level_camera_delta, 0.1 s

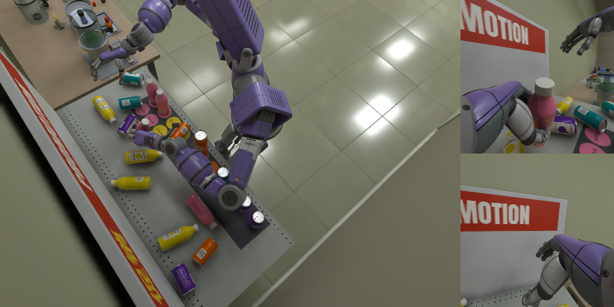R -422 908 734, -22 77 -60, -94 -34 -9, 77, tips 15 1 125, 21 93 125, 4 93 126, -12 93 122. L -308 1072 587, -37 74 56, 92 37 11, 46, tips 14 -16 124, 21 -78 125, 4 -77 125, -12 -72 122. Base. Camera 1214, 6 90 42, 100 -7 0

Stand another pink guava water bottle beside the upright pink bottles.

R500500500500500500500t500500500i500500500m500500500r500500500 L493504536503507491485t503471493i499518497m501510498 B500500500
